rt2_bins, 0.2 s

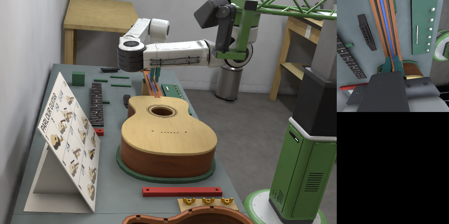R 561 -281 1006, 0 0 -100, -100 0 0, 12. Base. Camera 853 1390 1624, -20 -89 -41, -98 16 12

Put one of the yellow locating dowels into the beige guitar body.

0 128 128 128 128 128 128 222 113 128 128
